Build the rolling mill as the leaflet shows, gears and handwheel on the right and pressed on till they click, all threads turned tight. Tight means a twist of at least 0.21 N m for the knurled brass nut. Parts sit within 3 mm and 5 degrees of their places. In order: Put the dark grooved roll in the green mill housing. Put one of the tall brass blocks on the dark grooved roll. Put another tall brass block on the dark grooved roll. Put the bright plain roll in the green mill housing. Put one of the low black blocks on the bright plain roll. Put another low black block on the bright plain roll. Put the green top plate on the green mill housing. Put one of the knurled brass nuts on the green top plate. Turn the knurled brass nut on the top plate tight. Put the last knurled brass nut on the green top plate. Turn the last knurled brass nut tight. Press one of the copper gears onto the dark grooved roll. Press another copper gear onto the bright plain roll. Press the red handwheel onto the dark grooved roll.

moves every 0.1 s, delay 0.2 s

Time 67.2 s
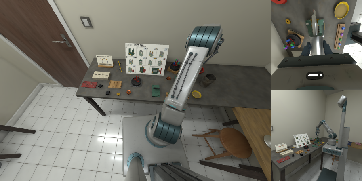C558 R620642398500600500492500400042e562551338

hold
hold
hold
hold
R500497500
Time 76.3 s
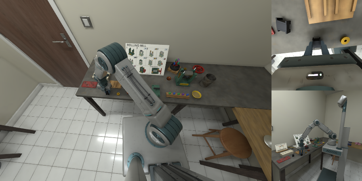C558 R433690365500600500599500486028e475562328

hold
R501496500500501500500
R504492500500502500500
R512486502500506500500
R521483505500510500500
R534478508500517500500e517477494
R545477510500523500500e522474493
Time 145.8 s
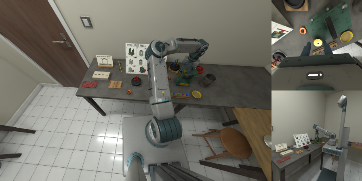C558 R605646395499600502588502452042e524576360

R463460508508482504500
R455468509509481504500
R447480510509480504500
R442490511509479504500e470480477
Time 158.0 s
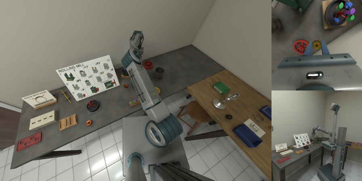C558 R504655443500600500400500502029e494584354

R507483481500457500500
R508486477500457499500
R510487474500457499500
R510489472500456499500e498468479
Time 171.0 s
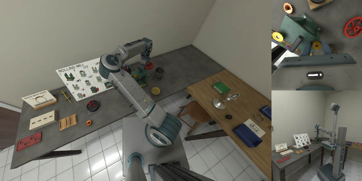C558 R518652406500600500513500599039e469576333

R500500500500441500500
R500500500500441500500e510484499
R500499500500441500500
R500499500500441500500e512484499
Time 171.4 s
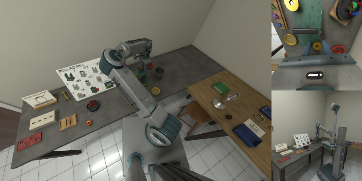C558 R518652406500600500442500582039e472571332

R500499500500441500500
R500500500500442500500e513485499
R500500500500442500500
R500500500500441500500e515485499
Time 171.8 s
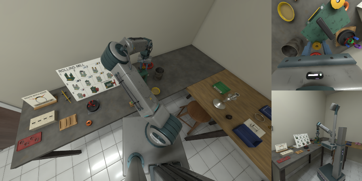C558 R518652406500600500400500500039e479562332

R500499501500441500500
R500499500500441500500e516485499
R500499500500441500500
R500500500501441500500e517486500
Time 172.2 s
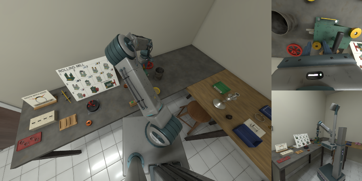C558 R518652406500600500434500425039e486556332

R500500501501449500482
R500500500500489500500
R500500500500532500500
R500500500500554500500e481514499
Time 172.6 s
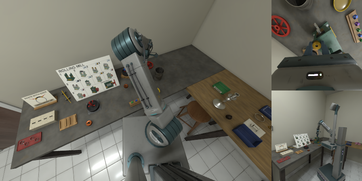C558 R518652406500600500487500401028e491552332

R500500500500559500491
R500500500500559500500e480517501
R500500499500559500500
R500501499500559500500e483517501
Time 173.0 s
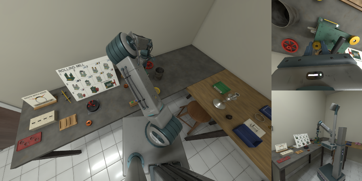C558 R518652406500600500419500441028e483557332

R500501499500559501500
R500501499499559500500e485519502
R500501499499559500500
R500501499500559500500e486519502
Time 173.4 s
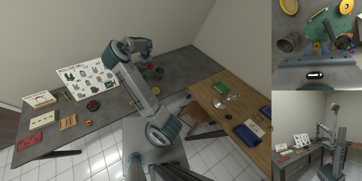C558 R518652406500600500402500522028e477564332

R501501500500559500500
R501501500500559500500e488519502
R501501500500559500500
R501501499500559500500e490519502
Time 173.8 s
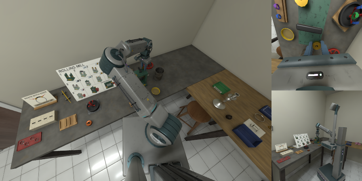C558 R518652406500600500452500588027e472572332

R501501499500559500500
R501501499500559500500e492517502
R501501499500559500500
R501501499500559500500e494516502
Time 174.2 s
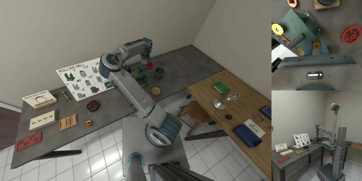C558 R518652406500600500535500594027e468579333

R501501499499559500500
R501501499499559500500e495516502
R501502499500559500500
R501502499500559500500e496514502
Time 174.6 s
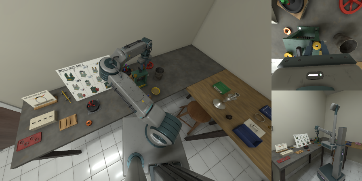C558 R518652406500600500589500546027e466583333

R501502499499555500500
R501502499499535500500
R501501499500514500500
hold
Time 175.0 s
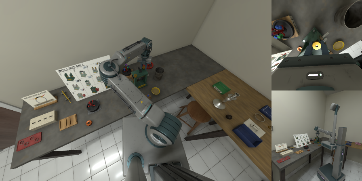C558 R518652406500600500595500469027e465588334

hold
R501501499500476500512e500499500
R501501499500453500500
R501501499500442500500e503490499
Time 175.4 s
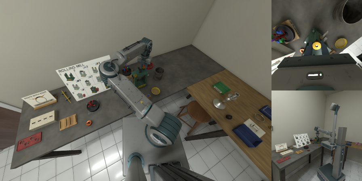C558 R518652406500600500597500474039e465589334

R500501500500441500500
R500501500500441500500e504487498
R501501499500441500500
R501501499500441500500e506486499
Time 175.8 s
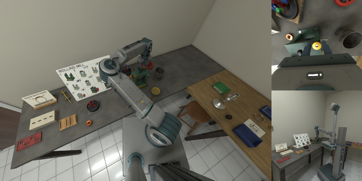C558 R518652406500600500589500546039e466585334

R501501499500442500500
R502501500500442500500e506487499
R503501500500441500500
R502501501500441500500e508485499
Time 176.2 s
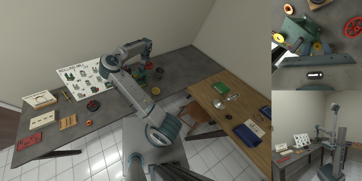C558 R518652406500600500515500599039e469577333

R501500500500441500500
R501500500500442500500e510484499
R501500501500442500500
R501500501500441501500e512484499
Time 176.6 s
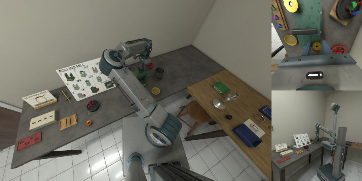C558 R518653406501600500435501576039e473570332

R500500501500441501500
R500500499500441500500e513484499
R499500500500441500500
R500500501500441500500e514485499
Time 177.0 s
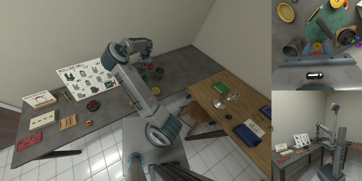C558 R518652406500600500401500513039e477565332

R501500500500442500500
R500500500500442500500e516485499
R500500500500442500500
R500499500501441500500e517486499
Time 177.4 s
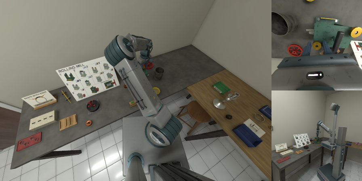C558 R518653406500600500432500427039e485557332

R500499500501441500500
R500500500500442500500
R500499500500450500482e516490501
R500499500500490500500
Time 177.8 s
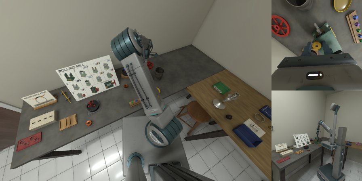C558 R518653406500600500510500400039e493551332

R499500499500534500500
R499501500500557500500e480513499
R499501500500562500500
R499501500500563500500e478517500
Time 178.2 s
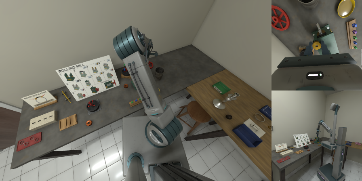C558 R518652406500600500486500401028e490552332

R499501500500563500490
R500501500500563500500e480518501
R500501500500563500500
R500501500500563500500e482520502
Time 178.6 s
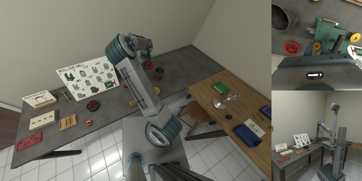C558 R518652406500600500414500449028e482559332

R500502500500563500500
R500502500500563500500e484521502
R500502500500563500500
R500502500500563500500e486521502
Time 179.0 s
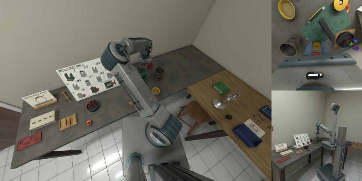C558 R518652406500600500407500536028e476566332

R501502500500563500500
R501502500500563500500e489520502
R501502500500563500500
R501502499500562500500e490520502
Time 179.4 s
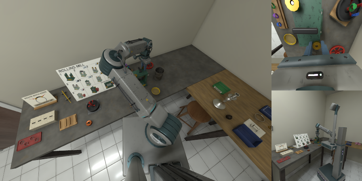C558 R518652406500600500460500592028e472572332

R501502499500562500500
R501502499500563500500e492518502
R501502499500563500500
R501502499499563500500e493519502
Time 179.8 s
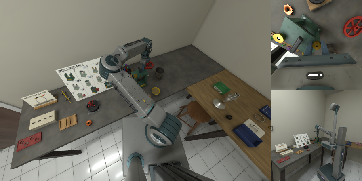C558 R518652406500600500546500589028e468579333

R501502498499559500500
R501502498499538500500
R501502498499515500500
hold
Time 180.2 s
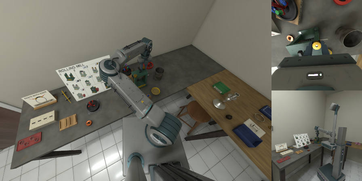C558 R518652406500600501597500525028e466585334

hold
R501502498500477500511e501498500
R501502498500453500500
R501502499500441500500e504488499
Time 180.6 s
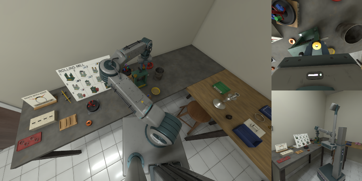C558 R518652406500600500598500522029e466586334

R502502499499440500500
R502502499500440500500e506487499
R502502499500440500500
R502502500500440499500e506486498
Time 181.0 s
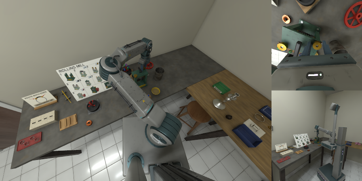C558 R518652406500600500541500591040e468580333

R503502501500440499500
R503502501501440500500e509485500
R503501501501440500500
R502501501501441500500e510485499
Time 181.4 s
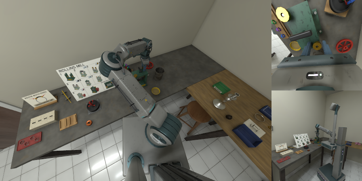C558 R518652406500600500457500590039e471573333

R501501502500441500500
R501501501500440500500e512484500
R500501501500440500500
R499501500500440500500e514484499
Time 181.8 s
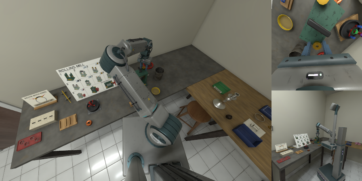C558 R518652406500600500407500537039e475568333

R499501501500440500500
R500501500500441500500e515484499
R501501499500441500500
R501501499500441500500e516485499
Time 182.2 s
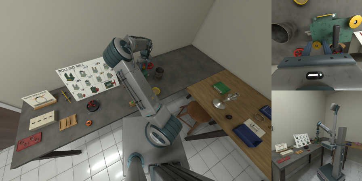C558 R518653406500600500417500445039e482559332

R502501499501440500500
R502500499501441500500e518486499
R502500500500449500482
R501501501500489500500
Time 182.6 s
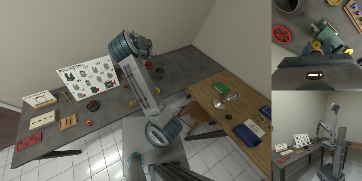C558 R518653406500600500477500403039e488554332

R501501500500533500500e489508500
R501501500500557500500
R501501500500562500500e479516500
R501501499500563500490
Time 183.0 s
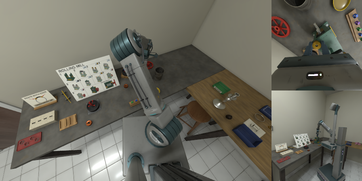C558 R518653406500600500476500403029e490553332

R501501499500563500500e480519501
R501502499500563500500
R501502499500563500500e482520501
R500502499499563500500
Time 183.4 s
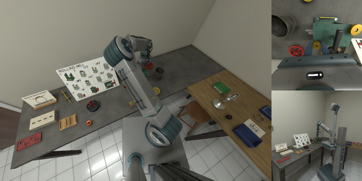C558 R518652406500600500410500457029e482559332

R500502499499563500500e484521502
R500502499500563500500
R500502499500563500500e486521502
R500502499500563500500
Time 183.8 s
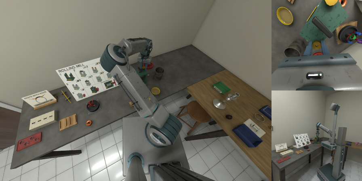C558 R518652406500600500415500552029e474568332

R500502499500563500500e488520502
R500503499500563500500
R500503499500563500500e490520502
R500503499500563500500
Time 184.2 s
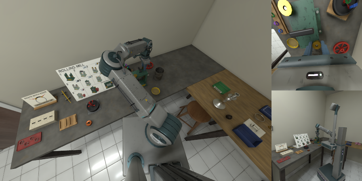C558 R518652406500600500487500599029e470576333

R500503499500563500500e492519502
R500503499500563500500
R500503500500559500500e493517501
R500503500500538500500
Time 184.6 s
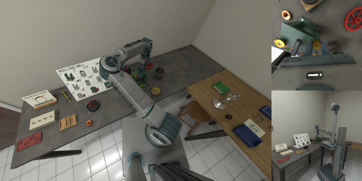C558 R518652406500600500568500573029e467582334

R500503500500515500500
R500503500500504500500
hold
hold
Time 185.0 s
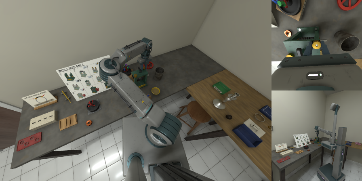C558 R518652406500600500588500547029e466584334

R500503500500517500500
R500503500500530500500e497509501
R500503500500524500500
hold
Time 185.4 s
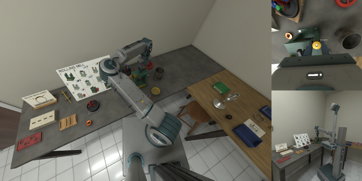C558 R518652406500600500594500533029e466585334

hold
hold
R500503500500515500500
R500503500500527500500e497510501
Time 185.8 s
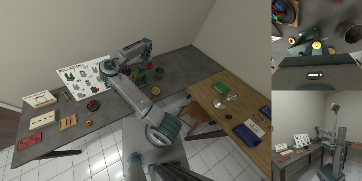C558 R518652406500600500598500520029e465586334

R501503500500522500500
R501503500500510500500
hold
hold
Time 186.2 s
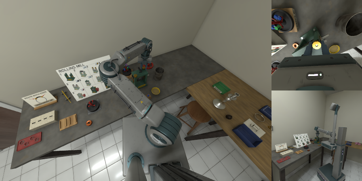C558 R518652406500600500600500496029e465588334

R501503500500509500500
R501503500500515500500
R501503500500513500500
hold
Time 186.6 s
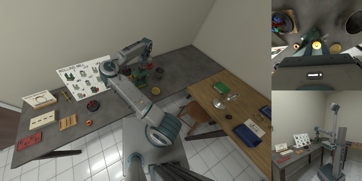C558 R518652406500600500599500489029e465588334

hold
R501503500500511500500
R501503500500518500500
R501503500500514500500
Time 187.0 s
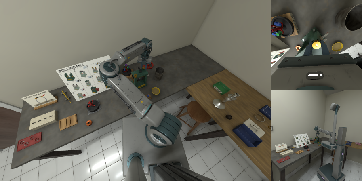C558 R518652406500600500598500481029e465589334

hold
R501503500500503500500
hold
hold
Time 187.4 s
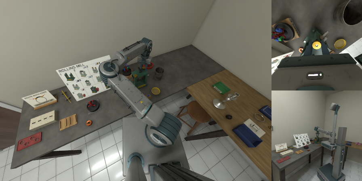C558 R518652406500600500594500467029e465589334

R501503500500480500510e500500500
R501503500500458500500
R499503499500447500500e502492499
R499503500500445500500
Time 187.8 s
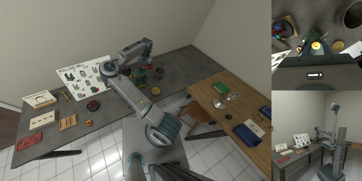C558 R518652406500600500600500495039e465588334

R499503498499445500500e503491499
R500503498500445500500
R501503499500446500500e503490498
R502503498500451499482
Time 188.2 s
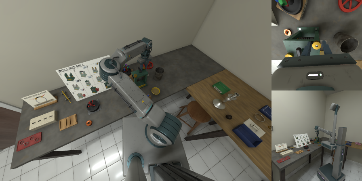C558 R518652406500600500574500567039e467582334

R502503499500481499500
R500503499500510500500e497506500
R500503499500516500500
R499503500500508500500
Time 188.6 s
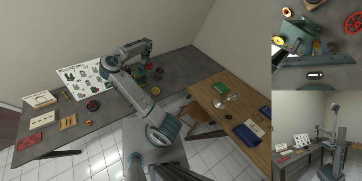C558 R518652406500600500550500587028e468581334

R499503500500503500492
hold
hold
R499503500500504500490
R499503500500506500500
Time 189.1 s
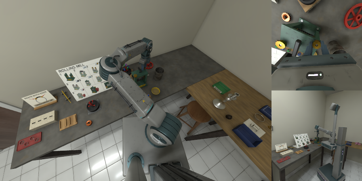C558 R518652406500600500555500583027e467581334

R499503500500506500500
hold
hold
R499503500500503500515
